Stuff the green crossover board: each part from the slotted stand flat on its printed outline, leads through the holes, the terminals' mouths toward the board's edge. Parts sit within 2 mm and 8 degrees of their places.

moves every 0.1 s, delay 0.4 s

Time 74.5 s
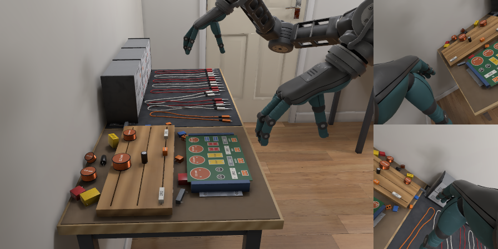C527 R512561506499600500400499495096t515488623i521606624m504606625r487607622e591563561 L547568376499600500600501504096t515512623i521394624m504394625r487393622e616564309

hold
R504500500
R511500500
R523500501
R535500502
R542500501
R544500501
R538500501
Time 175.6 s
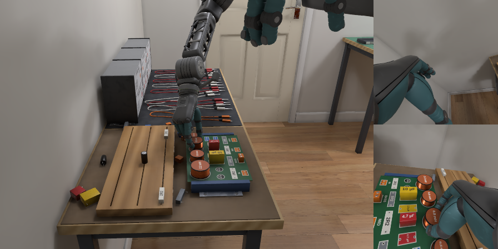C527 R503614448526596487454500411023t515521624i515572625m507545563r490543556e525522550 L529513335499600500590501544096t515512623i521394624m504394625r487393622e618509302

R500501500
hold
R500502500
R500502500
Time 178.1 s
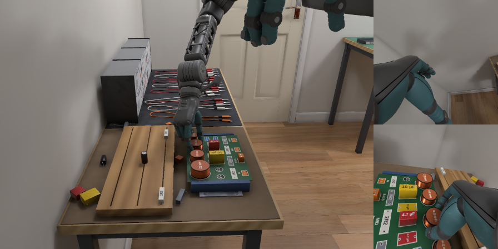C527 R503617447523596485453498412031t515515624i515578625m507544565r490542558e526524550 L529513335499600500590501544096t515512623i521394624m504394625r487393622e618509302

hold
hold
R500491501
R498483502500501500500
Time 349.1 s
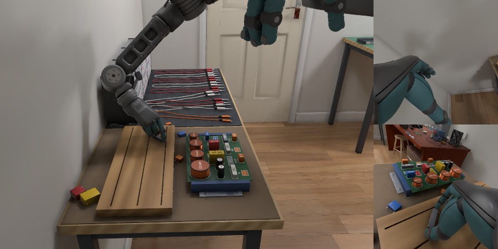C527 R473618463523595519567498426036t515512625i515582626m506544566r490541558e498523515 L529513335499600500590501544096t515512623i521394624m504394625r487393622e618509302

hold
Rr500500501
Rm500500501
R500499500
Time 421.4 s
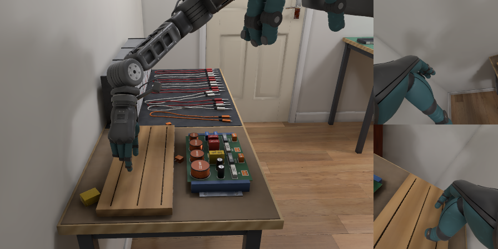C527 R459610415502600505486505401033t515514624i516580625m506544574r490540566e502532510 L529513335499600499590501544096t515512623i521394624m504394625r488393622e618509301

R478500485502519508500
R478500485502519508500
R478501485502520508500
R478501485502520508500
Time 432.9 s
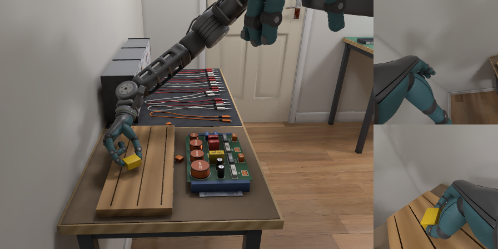C527 R458614423550560438423499436022t515521624i515571625m506544565r490541558e517546515 L529513335499600500590501544096t515512623i521394624m504394625r488393622e618509302

R504478501501494504500
R508483503502490507500
R513490502503486509500
R515495502503484510500
R515497502503483511500
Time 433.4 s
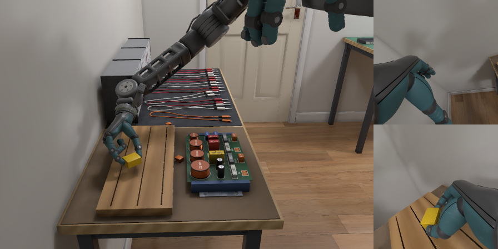C527 R459610423550562439424497435022t515521624i515571625m506545564r490542556e515543519 L529513335499600499590501544096t515512623i521394624m504394625r487393622e618509301

R514498502503483511500
R514498502503483511500
R515498502503483511500
R516498502503483511500
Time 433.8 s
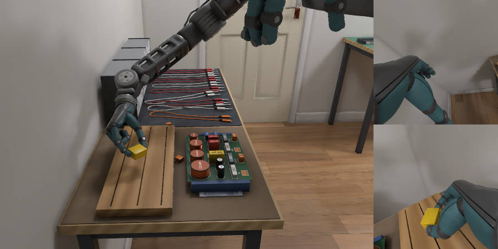C527 R464607424552570452439491421022t515521624i515571625m506545564r490542556e514540521 L529513335499600500590501544096t515512623i521394624m504394625r487393622e618509301

R516498502503484511500
R515498503503484511500
R515498503503483511500e494491504
R516498502503483511500
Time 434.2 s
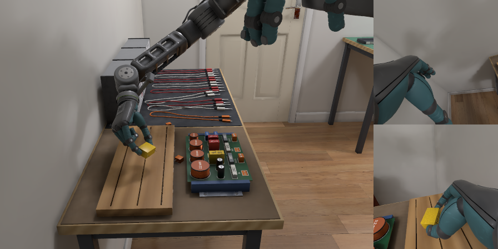C527 R469606426550580467461487409022t515521624i515571625m506545564r490542556e513539522 L529513335499600500590501544096t515512623i521394624m504394625r487393622e618509301

R516498502503483511500
R516499503503483511500
R516499503503483511500
R516499503502483511500
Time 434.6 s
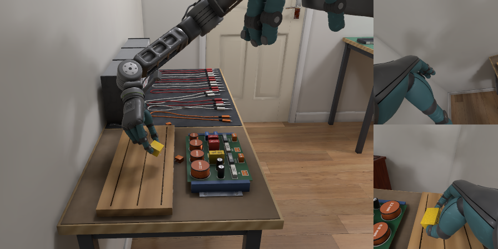C527 R476606427542589481485486402022t515521624i515571625m506545564r490542556e511536524 L529513335499600500590501544096t515512623i521394624m504394625r487393622e618509302

R517498503500483511500
R517498504499483511500
R518499504498483511500
R517499504497483510500
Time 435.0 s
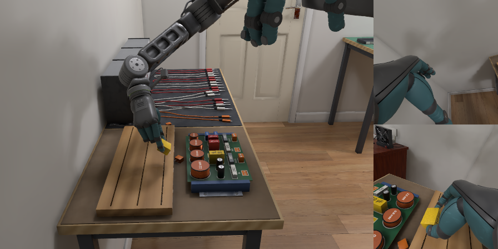C527 R482606429530595493511490401022t515521624i515571625m506545564r490542556e510534525 L529513335499600500590501544096t515512623i521394624m504394625r487393622e618509302

R517499505496483509500
R517499505495483509500
R517500505493483508500
R516499505492483508500
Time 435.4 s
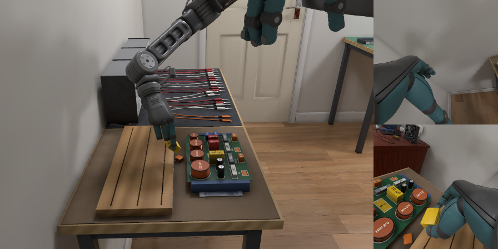C527 R488605431515599497535492407022t515521624i515571625m506545564r490542556e511532528 L529513335499600500590501544096t515512623i521394624m504394625r487393622e618509301

R516499505492483507500
R516499505491483507500
R515500505491483507500
R515500506491484506500
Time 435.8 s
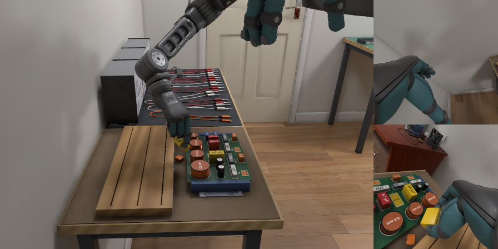C527 R494605433504600491557490418022t515521624i515571625m506545564r490542556e513532532 L529513335499600500590501544096t515512623i521394624m504394625r487393622e618509301

R515499506490484506500e503496508
R515500506490483506500
R515500506490483507500
R515500505491483507500
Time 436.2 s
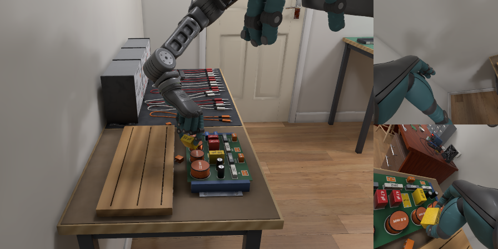C527 R500605434497598479576488436022t515521624i515571625m506545564r490542556e515531535 L529513335499600500590501544096t515512623i521394624m504394625r487393622e618509301

R515500505491484506500
R514500505491484506500
R514500506490483506500
R514500506490483507500
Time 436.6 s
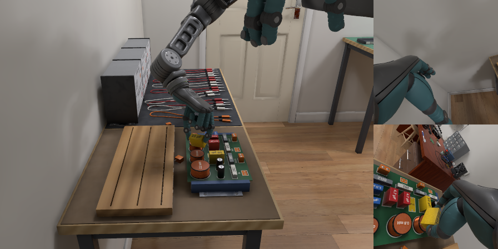C527 R506604436495593464589488457022t515521624i515571625m506545564r490542556e517530538 L529513335499600500590501544096t515512623i521394624m504394625r487393622e618510301

R515500505490483507500
R513503505491485506500
R512509505493487505500
R508515503495490504500
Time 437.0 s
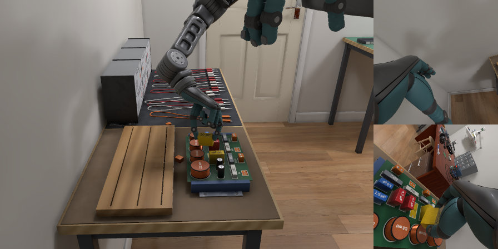C527 R512604438497587451598492480022t515521624i515571625m506545564r490542556e518529540 L529513335499600500590501544096t515512623i521394624m504394625r487393622e618510301

R504517501
R501515500
R500509500500500500500
R500504500
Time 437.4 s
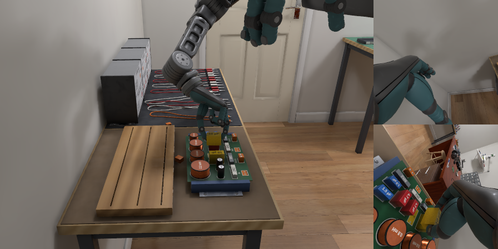C527 R517606440500581441600500500022t515521624i515571625m506545564r490542556e520530541 L529513335499600500590501544096t515512623i521394624m504394625r487393622e618510301

hold
hold
R499502500499499500500
R498503500
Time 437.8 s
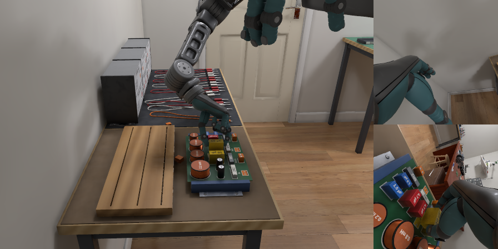C527 R518611439501580440600501503022t515521624i515571625m506545564r490542556e521532539 L529513335499600500590501544096t515512623i521394624m504394625r487393622e618510301

R499504500
hold
R500502500
R500502500
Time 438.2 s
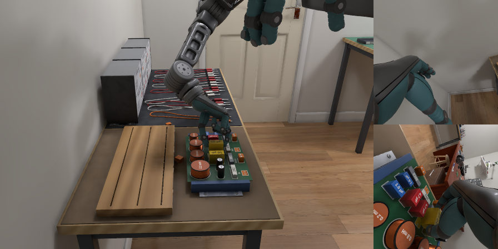C527 R517612439502579439600501504022t515521624i515571625m506545564r490542556e521533539 L529513335499600500590501544096t515512623i521394624m504394625r487393622e618510301

R500502500
R500502500
R500502500
R500502500
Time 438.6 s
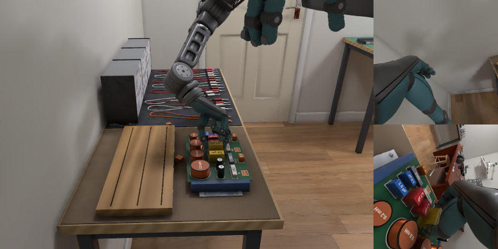C527 R517613439502579439600501504022t515521624i515571625m506545564r490542556e521533539 L529513335499600500590501544096t515512623i521394624m504394625r487393622e618510301

hold
hold
hold
R500501500
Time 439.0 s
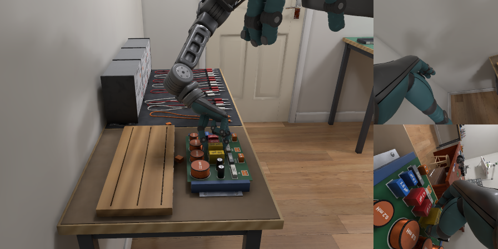C527 R517614439502579439600501504022t515521624i515571625m506545564r490542556e521534538 L529513335499600500590501544096t515512623i521394624m504394625r487393622e618510301

R500503500
R500504500
R500503500t500510498i501489498m500500499r500501500
Rt500504500i500496500
Rt500499500i500501500m500500501r500499500
R500501500t500497500i500503500m500500501r500499500
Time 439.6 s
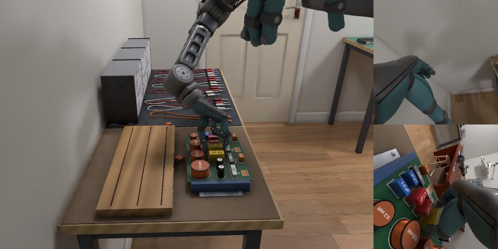C527 R517615439502579439600501504022t515521624i515571625m506545564r490542556e521534538 L529513335499600500590501544096t515512623i521394624m504394625r487393622e618510301

Rt501496500i501504500
hold
Rt500499500i500502500m500499503r500499503
Rt500499500i500502500m500499506r500499505
Rm500499507r500499507
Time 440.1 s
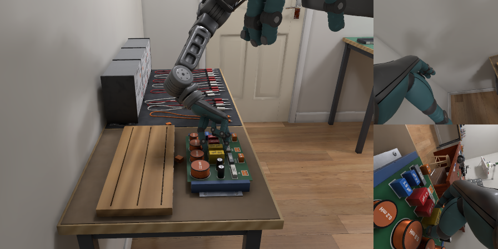C527 R517615440502579439600501504026t515518624i514574625m506545564r490542556e521534538 L529513335499600500590501544096t515512623i521394624m504394625r487393622e618510301

R499500500m500500506r500499506
Rm500500504r500500505
Rm500500503
hold
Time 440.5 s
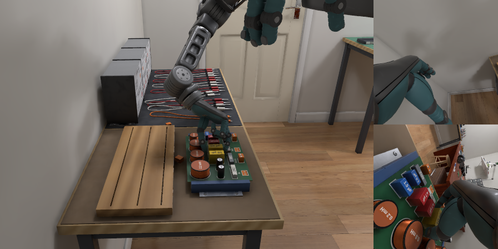C527 R517615439502579439600501504029t515516624i515577625m506544568r490541560e521534538 L529513335499600500590501544096t515512623i521394624m504394625r487393622e618510301

hold
R499489500500501499500
R498480500501503499500
R496480500503508498500
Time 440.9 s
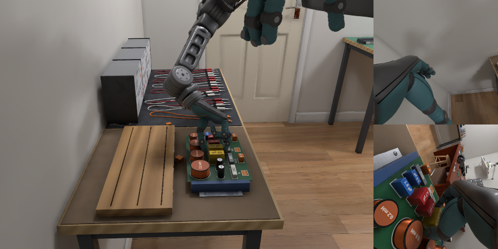C527 R517615439502579439600501504030t515516624i515578625m506543574r490541566e521534538 L529513335499600500590501544096t515512623i521394624m504394625r487393622e618510301

R495488499505513496500e497490506
R494494499507516494500
R493497499507518494500
R493499500507518494500
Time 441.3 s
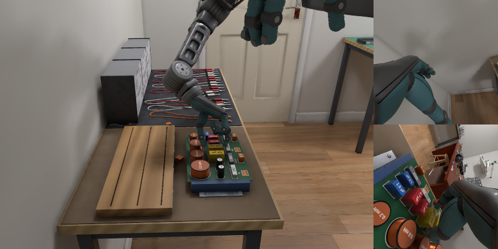C527 R516610440500581441600500499030t515516624i515578625m506543574r490541566e521532540 L529513335499600500590501544096t515512623i521394624m504394625r487393622e618510301

R493500500508518495500t500506500i500494500
R492500499508518495500t500502500i500498500
R492499498508518495500t500506499i500494499m500500499r500500499
R492500499507518494500t500504500i500495500m500500501r500499500
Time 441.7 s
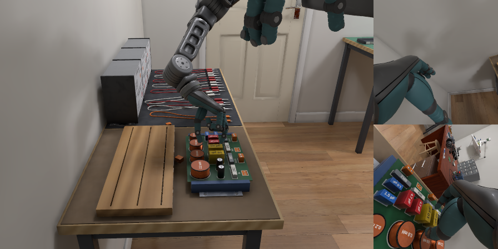C527 R513608440494586450597493475030t515516624i515578625m506543574r490541566e520529542 L529513335499600500590501544096t515512623i521394624m504394625r487393622e618509301

R492499499507519494500m500500501
R492500499507519494500t500502501i500497501m500500501r500500501
R492499499507518494500t500503500i500496500
R492500499507518494500t500504500
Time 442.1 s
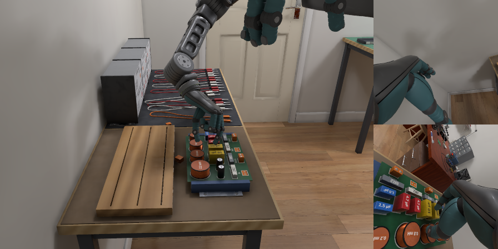C527 R510608440489592462587490451021t515521624i515572625m506543574r490540565e520528543 L529513335499600500590501544096t515512623i521394624m504394625r487393622e618509301

R492499499506518493500t500502499i500496499
R492500500505519492500t500507499i501492498m500500498r500500498
R491500500504519492500t500501500i500498500m500500499r500500499
R491500500504519492500t500505499i501495499m500500498r500500498
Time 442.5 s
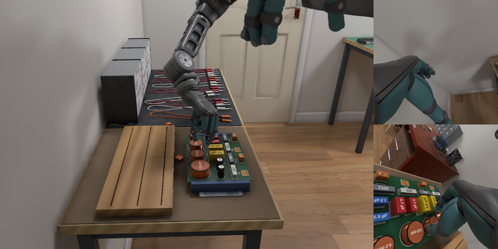C527 R507608440489596474570489429016t515525624i515568625m506543575r490540566e520527543 L529513335499600500590501544096t515512623i521394624m504394625r487393622e618509301

R491500500503518492500t499497501i499503501m500500501r500500501
R490500500502518491500t499499501i499503501
R490500501501518491500i499504501
R491500501501518491500
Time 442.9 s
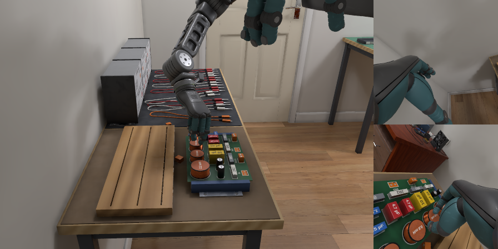C527 R504608440495598483548487413009t516529624i516563625m506543573r490540565e520527544 L529513335499600500590501544096t515512623i521394624m504394625r487393622e618509301

R491500501500518491500
R491500500499519491500e500496502
R491501501499519491500
R491501501499518490500
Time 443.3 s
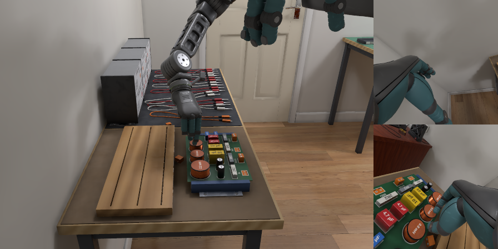C527 R500608440503599485523485404012t515528625i515566626m506543574r490540566e521526545 L529513335499600500590501544096t515512623i521394624m504394625r487393622e618509301

R491501501499518490500
R491500501499518491500
R491500501499518491500
R491500501499518491500
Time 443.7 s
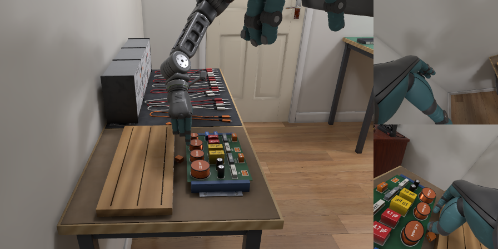C527 R497609440513598482495483402012t515528625i515566625m506543574r490540566e521525546 L529513335499600500590501544096t515512623i521394624m504394625r487393622e618509302

R491501501499518491500
R493507501499516492500
R495514501499513493500
R497519500500508496500
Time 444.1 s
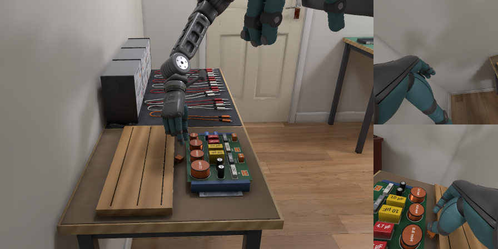C527 R493608440521595477468484406012t515528625i515566625m506543574r490540566e522524547 L529513335499600500590501544096t515512623i521394624m504394625r487393622e618509302

R499517500
R499511500
hold
hold
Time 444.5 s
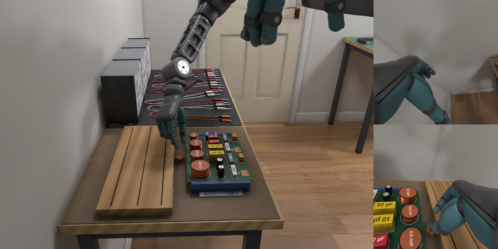C527 R491613440525593472451487414012t515528625i515566625m506543574r490540566e523527546 L529513335499600500590501544096t515512623i521394624m504394625r487393622e618509302

hold
R501503500499499499500
R502507499499499498500
R502510499499499498500
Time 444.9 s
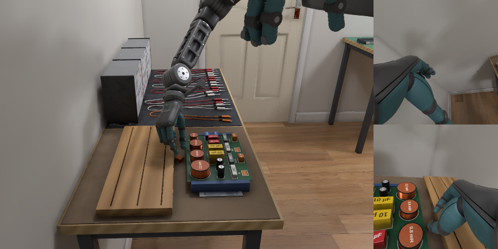C527 R491616440525593472450487414012t515528625i515566625m506543574r490540566e523528545 L529513335499600500590501544096t515512623i521394624m504394625r487393622e618509302

R501510499
R501510500
R501511501t501500500
R501511501
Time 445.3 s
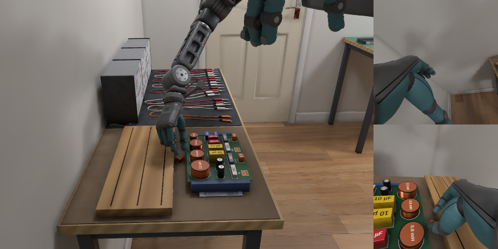C527 R491618440527592471451487414012t515528625i515566625m506543574r490540566e524530544 L529513335499600500590501544096t515512623i521394624m504394625r487393622e618509302

R500510500
Rt501499500
R501503500
hold
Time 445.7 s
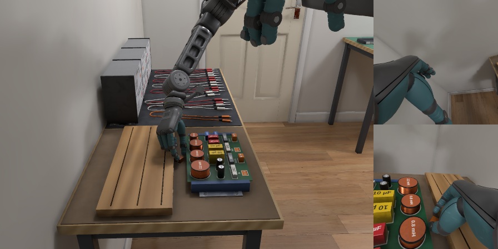C527 R492622440527592471451487414011t514529624i515566625m506543574r490540566e525533542 L529513335499600500590501544096t515512623i521394624m504394625r487393622e618509302

Rt501504500i500495500
hold
Rt500502500i500497500
Rt501503499i501496498m500500499r500500499
Rt501508498i501491497m500500497r500500497
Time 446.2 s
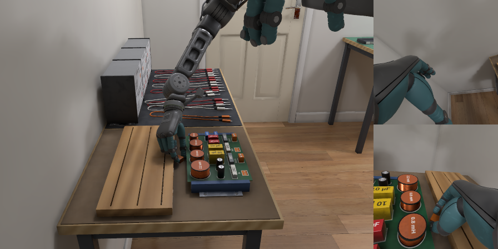C527 R491623440527592471451487414010t515530624i515565626m506543574r490540566e525534541 L529513335499600500590501544096t515512623i521394624m504394625r487393622e618509302

hold
R500495500t501506499i500495499m500500497r500500497
R500487500m500500497r500500497
R499481500m500500497
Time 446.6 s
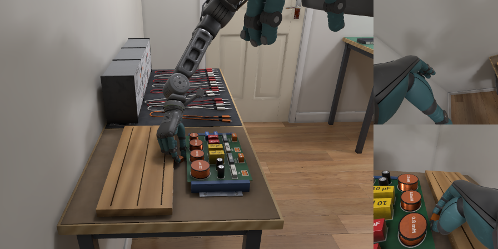C527 R492624440527592471451487414006t515531624i516562625m507543573r490540565e525534541 L529513335499600500590501544096t515512623i521394624m504394625r487393622e618509302

R499480500m500500497r500500497
R500485500m500500497r500501498
R500493500
hold
